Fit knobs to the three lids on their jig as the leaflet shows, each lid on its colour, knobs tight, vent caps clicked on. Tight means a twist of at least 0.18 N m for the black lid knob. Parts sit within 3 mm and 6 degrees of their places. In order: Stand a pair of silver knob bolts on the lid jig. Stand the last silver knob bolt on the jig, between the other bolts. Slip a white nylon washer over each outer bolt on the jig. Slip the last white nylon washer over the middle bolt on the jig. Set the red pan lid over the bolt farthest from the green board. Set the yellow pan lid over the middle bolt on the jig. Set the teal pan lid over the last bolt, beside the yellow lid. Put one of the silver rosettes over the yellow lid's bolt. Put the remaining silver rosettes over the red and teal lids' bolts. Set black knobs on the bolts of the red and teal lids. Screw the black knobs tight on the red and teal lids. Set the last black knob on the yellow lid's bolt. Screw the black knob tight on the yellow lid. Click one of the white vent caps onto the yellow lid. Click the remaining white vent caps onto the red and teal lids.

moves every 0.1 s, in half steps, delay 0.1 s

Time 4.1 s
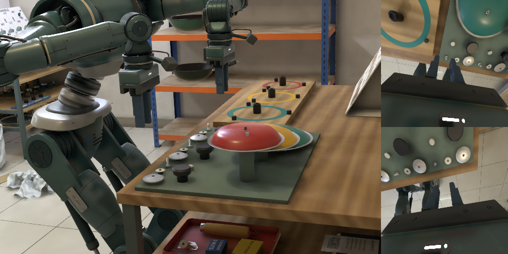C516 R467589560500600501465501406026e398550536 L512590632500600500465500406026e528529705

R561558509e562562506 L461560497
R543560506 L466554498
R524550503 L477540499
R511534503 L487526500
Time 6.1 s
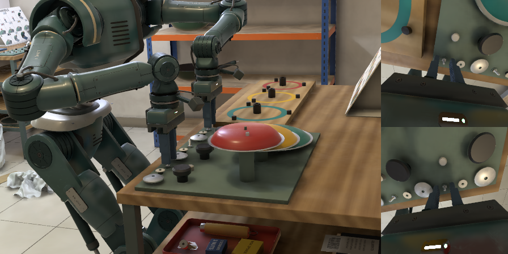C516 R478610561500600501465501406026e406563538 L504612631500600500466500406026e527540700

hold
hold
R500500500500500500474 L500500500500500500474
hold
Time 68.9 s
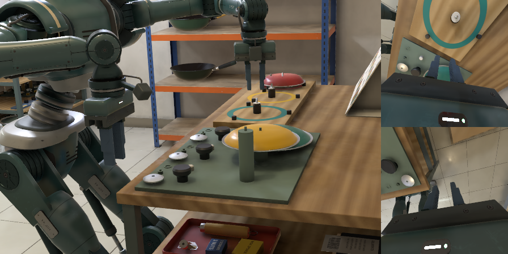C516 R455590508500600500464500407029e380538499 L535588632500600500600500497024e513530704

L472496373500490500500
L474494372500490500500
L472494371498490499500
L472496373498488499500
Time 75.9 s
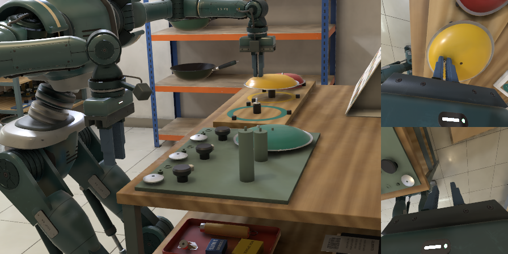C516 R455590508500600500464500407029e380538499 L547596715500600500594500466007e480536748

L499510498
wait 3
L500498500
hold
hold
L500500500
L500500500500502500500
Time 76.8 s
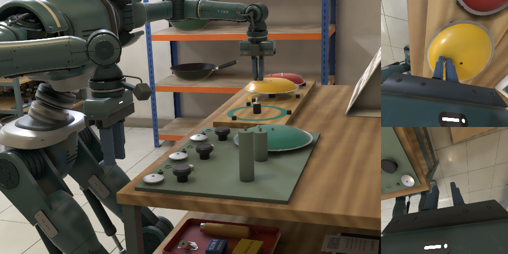C516 R455590508500600500464500407029e380538499 L547598715500600500594500466007e480537748

L500502500
L502502499
L502506499
L499510498
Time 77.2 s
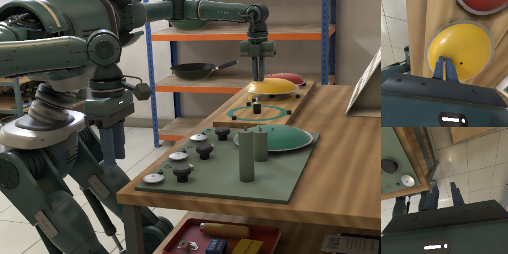C516 R455590508500600500464500407029e380538499 L547599715500600500594500465007e480537747

L499514498
L500514500
L500512500
L500512500
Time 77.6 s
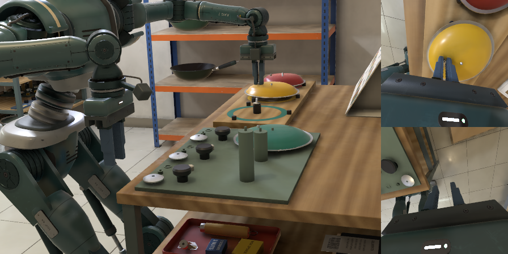C516 R455590508500600500464500407029e380538499 L547602714500600500594500465007e480537747

L500508500
L500506500
hold
hold
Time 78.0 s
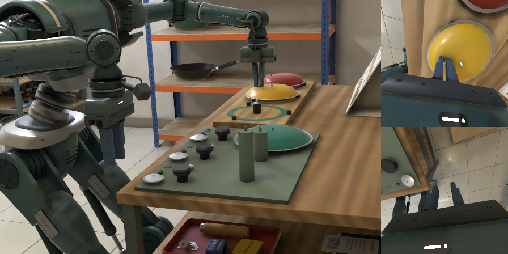C516 R455590508500600500464500407029e380538499 L547603714500600500594500465007e480537747

L500502500500500500513
hold
hold
hold
hold
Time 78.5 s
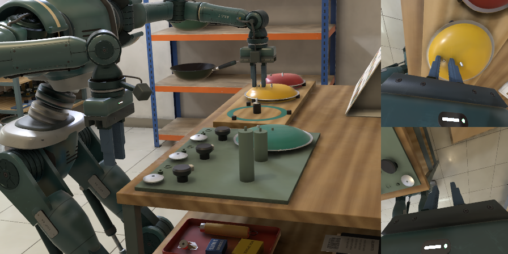C516 R455590508500600500464500407029e380538499 L547603714500600500594500465020e480537747

hold
L498498501
L499488496
L499476490
L497466468500502500500
L495464443500506500500
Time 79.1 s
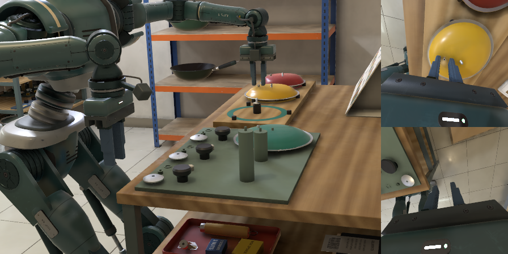C516 R455590508500600500464500407029e380538499 L546600713500600500594500465020e481537747

Re500502500 L491470413500508500500e533488478
L488478391500510500504
L488486376500512500500
L486496371501512502500
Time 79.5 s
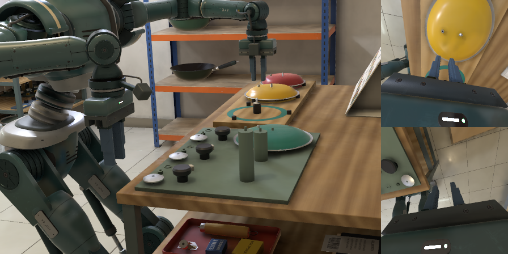C516 R455590508500600500464500407029e380538499 L544594693501600500591500459024e489535740

L486500369499512502500
L486502371498512501500
L486504371500512500500e562490421
L488504370500512500500
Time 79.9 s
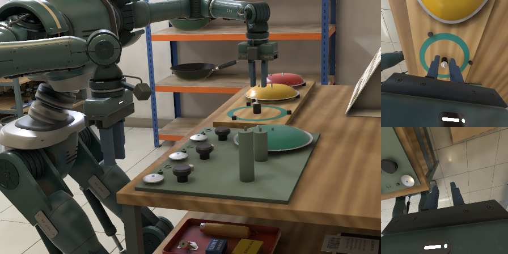C516 R455590508500600500464500407029e380538499 L541594665500600500587500451024e503534725

L487502368500512500500
L486504371498512501500
L486504371498512499500
L487504372499512498500
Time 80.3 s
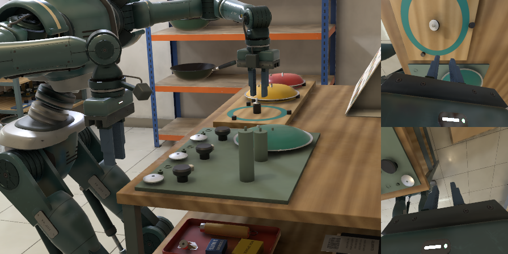C516 R455590508500600500464500407029e380538499 L539595637499600500582501443024e514534703

L487506379500510500500
L487510389498510501500
L489512409498508501500
L494512431499506498500
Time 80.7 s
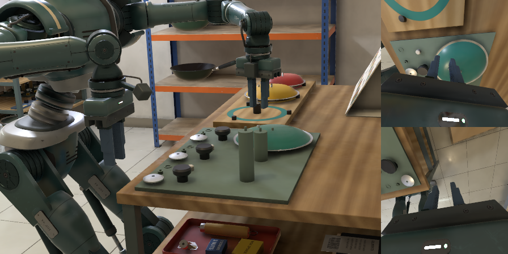C516 R455590508500600500464500407029e380538499 L536597612499600500578501437024e517536682

L497512457499504498500
L499512477
L500508492498502501500
hold
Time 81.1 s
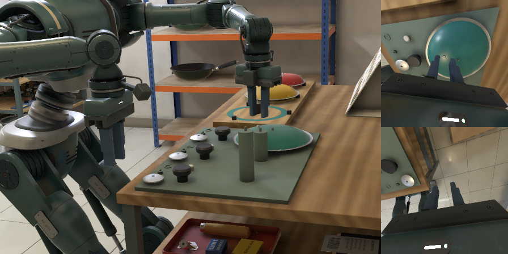C516 R455590508500600500464500407029e380538499 L535599603500600500576500435024e517537675

hold
hold
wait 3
L500504500500498500500
L498512501
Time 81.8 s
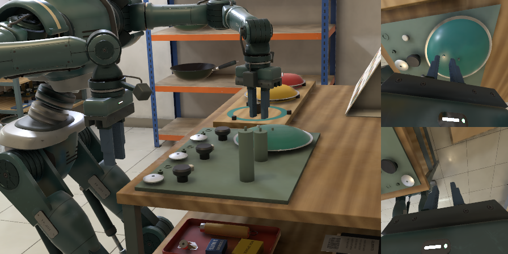C516 R455590508500600500464500407029e380538499 L535599603500600500576500435024e517537676

L498522501500498500500
L498526501500498500500
L498524501500498500500
L499520498
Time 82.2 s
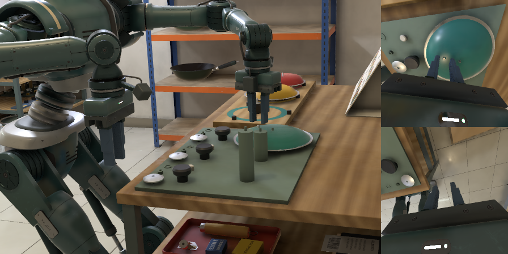C516 R455590508500600500464500407029e380538499 L535604603500600500577500436024e517540675

L500512500
L500506500
hold
hold
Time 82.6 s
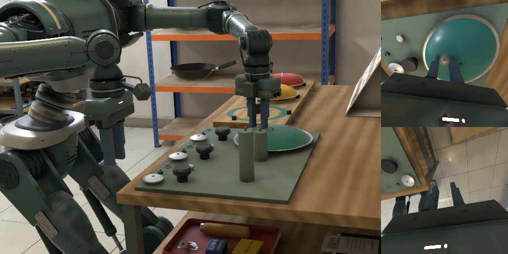C516 R455590508500600500464500407029e380538499 L535606603500600500577500437024e517541675

L500500500500500500476
hold
hold
hold
hold
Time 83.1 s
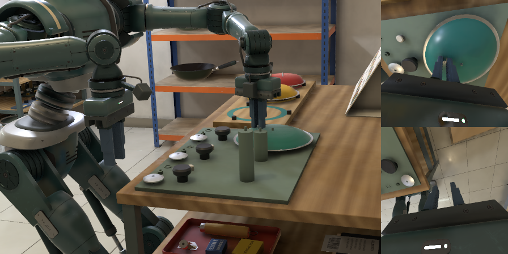C516 R455590508500600500464500407029e380538499 L535606603500600500577500436008e517541675

hold
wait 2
L500492500
L500480500
L500460500
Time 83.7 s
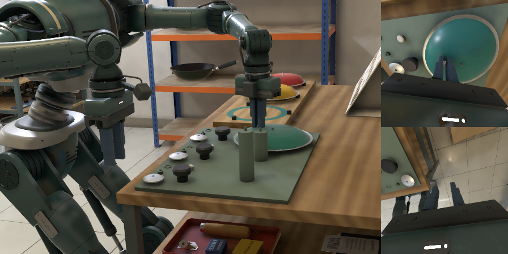C516 R455590508500600500464500407029e380538499 L535604603500600500577500437008e517540675

L499446504e502466506
L500428513500498500500
L498422528499494498500
L496438562500490500500
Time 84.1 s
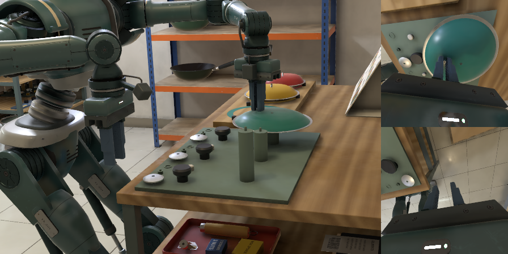C516 R455590508500600500464500407029e380537499 L534590606500600500579500438008e517532679

L493464594500486500500
L492484611500484500500
L489494616500482500500
L490498618500482500500
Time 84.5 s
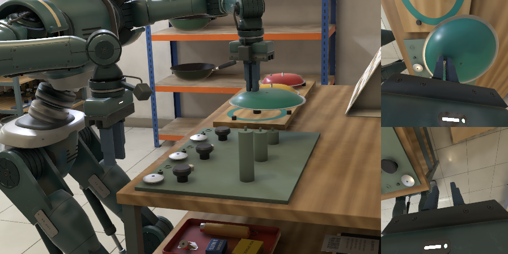C516 R455590508500600500464500407029e380537499 L533585628500600500585500448008e514530701

L490500618500482500500
L490502620501482502500
L491506616501482502500
L493516600502484499500
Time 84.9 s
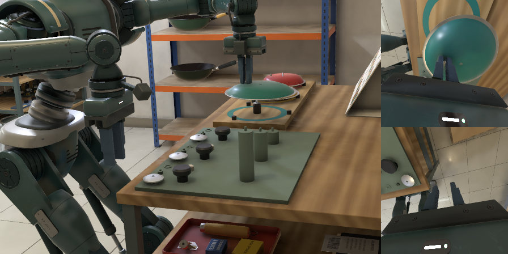C516 R455590508500600500464500407029e380537499 L530586654500600499591500459008e504532724

L493528581502488499500
L495538552500492500500
L497542526500496500500
L500534508
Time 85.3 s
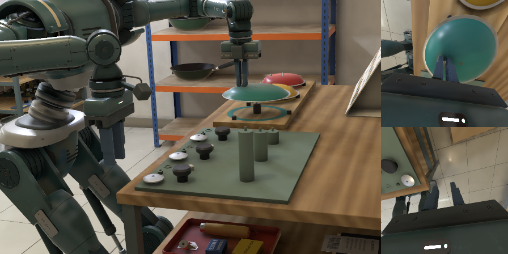C516 R455590508500600500464500407029e380537499 L529593666500600500594500466008e497535733

L501522502
L500510500
hold
hold
